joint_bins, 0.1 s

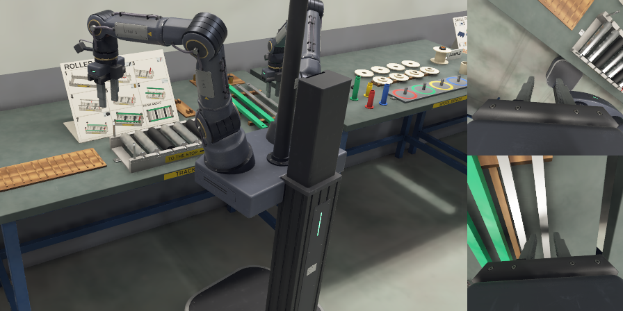R joints 31 40 -4 82 -19 48 -7, 464 -484 56, 0 0 -100, -26 -97 0, 34. L joints -16 -15 -38 99 -28 85 -1, 268 447 332, 0 0 -100, 34 -94 0, 43. Torso joints 581. Base. Camera -1012 1174 981, 62 -61 -49, -67 -74 6

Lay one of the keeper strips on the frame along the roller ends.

128 129 128 130 128 125 128 79 128 128 128 128 128 128 128 100 128 128 128 128
